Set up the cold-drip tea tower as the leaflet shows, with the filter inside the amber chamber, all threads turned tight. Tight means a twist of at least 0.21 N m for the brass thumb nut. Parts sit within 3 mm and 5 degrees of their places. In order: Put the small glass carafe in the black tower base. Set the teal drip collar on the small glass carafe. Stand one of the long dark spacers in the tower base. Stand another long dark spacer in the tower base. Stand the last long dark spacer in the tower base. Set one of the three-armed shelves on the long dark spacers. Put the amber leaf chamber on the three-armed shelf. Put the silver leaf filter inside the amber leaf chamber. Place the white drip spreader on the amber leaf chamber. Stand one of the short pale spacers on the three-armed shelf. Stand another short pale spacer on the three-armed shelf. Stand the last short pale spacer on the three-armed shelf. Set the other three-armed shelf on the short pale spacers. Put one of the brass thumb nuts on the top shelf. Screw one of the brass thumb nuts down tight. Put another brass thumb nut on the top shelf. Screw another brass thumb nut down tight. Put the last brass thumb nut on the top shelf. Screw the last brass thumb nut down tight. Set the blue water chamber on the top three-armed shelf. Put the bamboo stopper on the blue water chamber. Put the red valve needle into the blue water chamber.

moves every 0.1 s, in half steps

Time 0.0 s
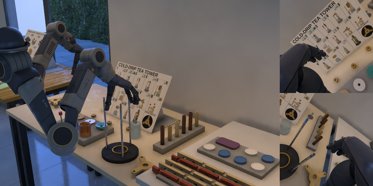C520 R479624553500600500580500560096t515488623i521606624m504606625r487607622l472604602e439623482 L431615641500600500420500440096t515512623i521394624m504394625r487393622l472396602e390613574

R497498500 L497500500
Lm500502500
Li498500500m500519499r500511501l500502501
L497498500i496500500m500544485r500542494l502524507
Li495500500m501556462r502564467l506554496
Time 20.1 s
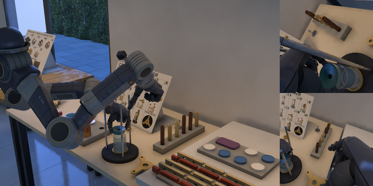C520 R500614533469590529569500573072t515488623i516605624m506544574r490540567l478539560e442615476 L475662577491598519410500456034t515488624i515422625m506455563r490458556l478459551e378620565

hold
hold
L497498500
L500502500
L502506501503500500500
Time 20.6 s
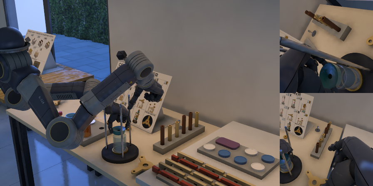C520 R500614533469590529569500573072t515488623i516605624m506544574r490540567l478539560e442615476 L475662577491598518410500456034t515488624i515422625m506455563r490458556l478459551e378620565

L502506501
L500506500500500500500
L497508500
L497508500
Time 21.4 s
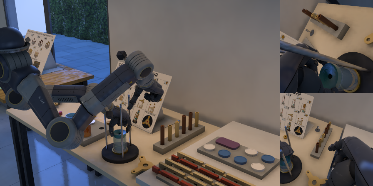C520 R500614533469590529569500573072t515488623i516605624m506544574r490540567l478539560e442615476 L476666577491598519410500456034t515488624i515422625m506455563r490458556l478459551e378621566

hold
hold
hold
Rt500508501i499492501 Lt501492499i501508499
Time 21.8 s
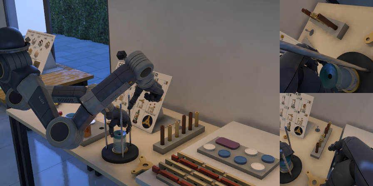C520 R500614533469590529569500573072t515488623i516605624m506544574r490540567l478539560e442615476 L476667577491598519410500456034t515488624i515422625m506455563r490458556l478459551e378621566

Rt500512501i499489501 Lt500501500i500501500
Rt500513501i500488501 Lt500501500i500498500
Rt500512500i500487500 Lt500502500i500497500
Rt500513500i500487500 Lt500503500i500496500
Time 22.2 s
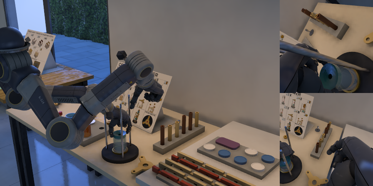C520 R500614533469590529569500573050t515502624i515591625m506544574r490540567l478539560e442615476 L476667577491598519410500456038t515490624i515419626m506455563r490458556l478459551e378621566

Rt500513500i500487500 Lt500506500i500493500m500501503r500501502l500501501
Rt500513500i500487500 Lt500504500m500501506r500503503l501502505
Rt500511500i500489500 L497500500t500502500r500502506l501501504
Rt500509500i500495500 Lm500500506l501502504
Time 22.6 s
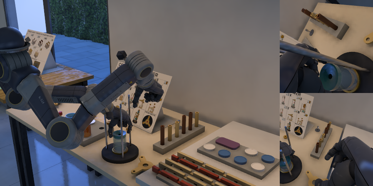C520 R500614533469590529569500573027t515517624i515575625m506544574r490540567l478539560e442615476 L476667577491598519410500456045t515494624i515413626m506457568r490460559l478460554e378621566

Rt500501500i500496500 Lm500500506r500500503l500501504
Rt500502500i500498500 Lr500500502l500501504
Rt500503499i500495499r500500499 Lm500500503r500500502l500499503
Rt501516496i502483496m500500498r500500497l501500498 Lr500500502l501500502
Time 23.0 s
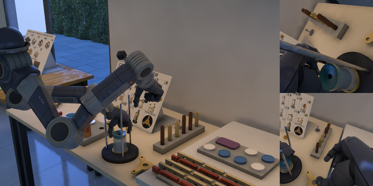C520 R500614533469590529569500573021t515521624i515571625m506543574r490540567l478539560e442615476 L476667577491598519410500456045t515494624i515413626m506457574r490460563l478461559e378621566

Rt500504499i500496499m501500500r500500499l501500500 Lr500500502
Rt501512498i501489498m500500498r500500498l500500498 Lr500500502
Rt499492502i498510502m500500501r500500501l500500501
Ri499508502 L497482500
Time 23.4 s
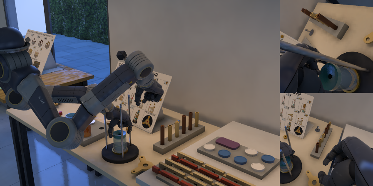C520 R500614533469590529569500573006t516531623i516561623m506543573r490540565l479539558e442615476 L476667577491598519410500456045t515494624i515413626m506457574r490460565l479461560e378621566

L497454500
R502504511500502500500m500500501 L497426500e507478480
R509518529500504500500 L496404499
R515532548502508501500 L497392500
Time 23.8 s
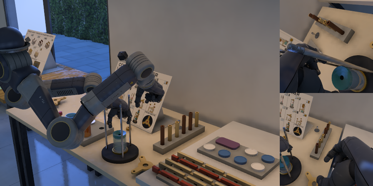C520 R501616536469590530570500571020t515522624i515571625m506543574r490540566l479539560e443615477 L476653577491598519410500456045t515494624i515413626m506457574r490460566l479461560e379617563

R521544564502514501500 L497388500
R525550572502516501500 L496388502
R525552575503518502500 L496388502
R527554576503520502500 L490392510498498499500e524448483
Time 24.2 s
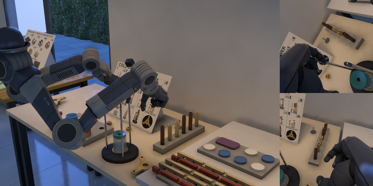C520 R507627551471589535577501563020t515522624i515571625m506543574r490540566l479539560e444620485 L476628577491598519410500456045t515494624i515413626m506457574r490460566l479461560e384609560

R527554576504520501500 L478396524492494497500
R524554576504520501500e503516534 L460420543487490494500
R524554576504522501500 L441458569486488492500
R527552573503520500500 L428488584484486491500
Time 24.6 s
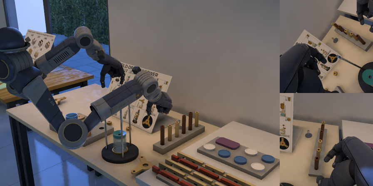C520 R514639568475588541586500551020t515522624i515571625m506543574r490540566l479539560e444624493 L468612586494599511413501451045t515494624i515413626m506457574r490460566l479461560e385605557

R525554572503518500500 L426504587483486490500
R521552560503514500500 L424512586483486490500e481534509
R514548542503510500500 L424514586481484489500e485528511
R507536522 L424514586482484487500e490526515
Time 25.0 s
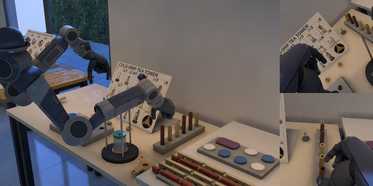C520 R519650581479587545591500542020t515522624i515571625m506543574r490540566l479539560e445626501 L453614604503600496419500441045t515494624i515413626m506457574r490460566l479461560e381613560

R501516508 L424514586482484487500
L424514586482484487500
L423514587483484486500
L423514587485484487500e512510531
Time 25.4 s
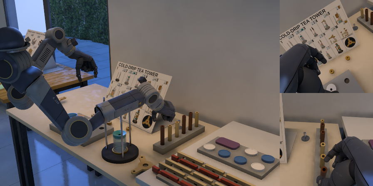C520 R519653582479587546591500542020t515522624i515571625m506543574r490540566l479539560e445626501 L437617623515598484427500432045t515494624i515413626m506457574r490460566l479461560e380618565

L424514586485486487500e522502535
L426520583486486485500e521504540
L429532579488486486500e516510543
L440546563491488489500e501518533
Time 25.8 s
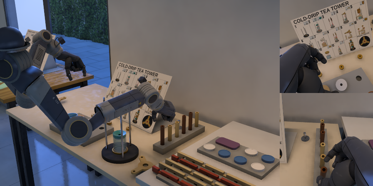C520 R519653582479587546591500542020t515522624i515571625m506543574r490540566l479539560e445626501 L422622641527593476434500425045t515494624i515413626m506457574r490460566l479461560e384619573

L462558539493492490500e482524512
L480548520495494494500
L491524506
hold
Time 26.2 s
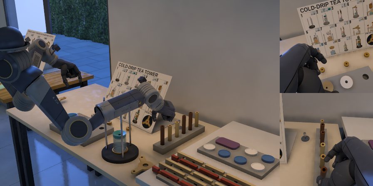C520 R519653582479587546591500542020t515522624i515571625m506543574r490540566l479539560e445626501 L417631646533591474438500422045t515494624i515413626m506457574r490460566l479461560e381623574

hold
hold
hold
hold
R497496500 L498500499
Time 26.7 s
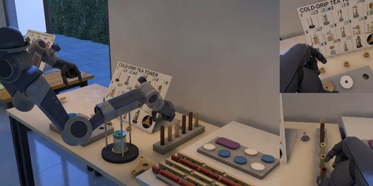C520 R519653582479587546591500542020t515522624i515571625m506543574r490540566l479539560e445626501 L417631646533591474438500422045t515494624i515413626m506457574r490460566l479461560e381623574

hold
hold
hold
R505512503
R513528506
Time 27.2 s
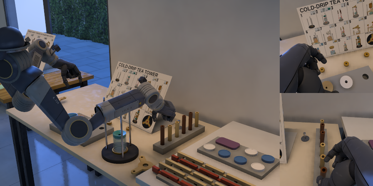C520 R520654582479587546591500542020t515522624i515571625m506543574r490540566l479539560e445626502 L417631646533591474438500422045t515494624i515413626m506457574r490460566l479461560e381623574

R511540505
R507544505
R500540503
R497532500
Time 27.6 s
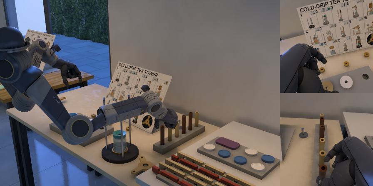C520 R522663583479587546591500542020t515522624i515571625m506543574r490540566l479539560e445627504 L417631646533591474438500422045t515494624i515413626m506457574r490460566l479461560e381623574

R497526500
R497520500
R498510499
R497502500
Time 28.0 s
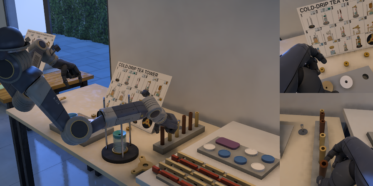C520 R522667583479587546591500542020t515522624i515571625m506543574r490540566l479539560e444628505 L417631646533591474438500422045t515494624i515413626m506457574r490460566l479461560e381623574

hold
hold
Rt501504500i500495500
Rt501505500
Ri500494500
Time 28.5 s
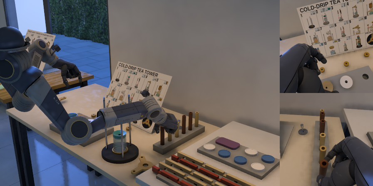C520 R522668583479587546591500542015t515525624i515568626m506543574r490540566l479539560e444628505 L417631646533591474438500422045t515494624i515413626m506457574r490460566l479461560e381623574

Rt500504500i500494500
Rt500503500i500494500
Rt500503500i501494500
Rt500504500i501494500
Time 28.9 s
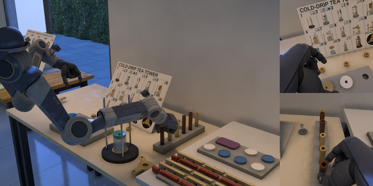C520 R522668583479587546591500542008t515529624i516561626m506543574r490540566l479539560e444628505 L417631646533591474438500422045t515494624i515413626m506457574r490460566l479461560e381623574

Ri501494500
Rt499500500i500498499
Rt500505498i501493497m500500499r500500499l500500499
Rt501511497i502489496m500500497r500500497l500500497
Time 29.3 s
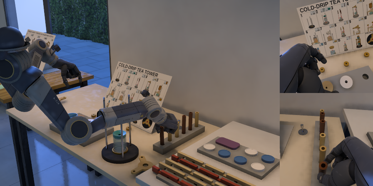C520 R522667583479587546591500542006t515529624i516558625m506543574r490540566l479539559e444628505 L417631646533591474438500422045t515494624i515413626m506457574r490460566l479461560e381623574

Rt502515495i502487495l501500497
R497492500m500500497r500500497
R497468500i502487495m500500497r500500497l501501498e510490493
R498438499m500500497l501501498e516484487
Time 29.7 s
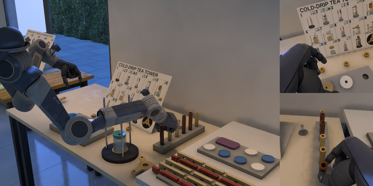C520 R522665583479587546591500542004t515531624i516557625m506544571r490540562l479539556e445627504 L417631646533591474438500422045t515494624i515413626m506457574r490460566l479461560e381623574

R498412499m500500497r500500497l500500498e521478488
R497396500m500500497r500500497l500500498e526472491
R497388500e532464493
R496386502m500500497r500501497l500501498e535460496
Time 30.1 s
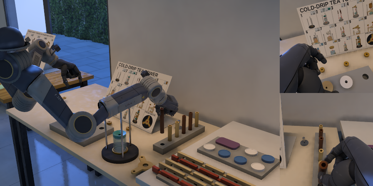C520 R522644583480587546591500541004t515531623i517557625m506544567r490540559l479540553e450622502 L417631646533591474438500422045t515494624i515413626m506457574r490460566l479461560e381623574

R496386502e538454498
R494388501m500500497l500501498
R490388500500498500500
R479390502500496500500m500501498r500501499l500501499
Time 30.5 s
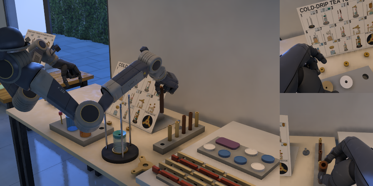C520 R522620583480587545591500542004t515531623i517557625m506544564r490541557l478541551e457612501 L417631646533591474438500422045t515494624i515413626m506457574r490460566l479461560e381624574

R452406502499492502500
R424424500499488502500e508480486
R404448500500488500500r499502499e497498480
R392468499500488500500e488512482
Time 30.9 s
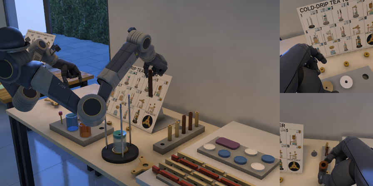C520 R507603583477587544588500548005t515531623i517557625m506545563r490542556l478542551e459607499 L417631646533591474438500422045t515494624i515413626m506457574r490460566l479461560e381623574

R388478501502486501500e485518487
R388480501502486501500e487516494
R386482502499486502500e492512494
R388482501499488502500
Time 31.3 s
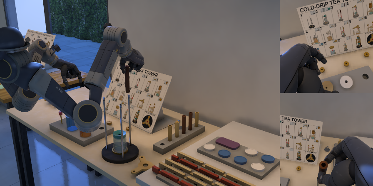C520 R483598583473587542583500556005t515531623i517557625m506545563r489543556l478542551e456611496 L417631646533591474438500422045t515494624i515413626m506457574r490460566l479461560e381624574

R398488501499490502500
R411496501499490502500t503513496
R434510502
R457520501502496501500
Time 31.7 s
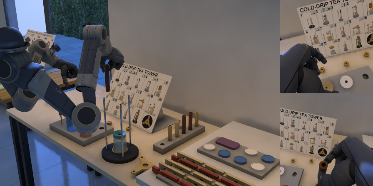C520 R465598583470587539580500560005t516531624i517557625m506545563r489543556l478542551e455613497 L417631646533591474438500422045t515494624i515413626m506457574r490460566l479461560e381623574

R477514501
hold
hold
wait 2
R497500500
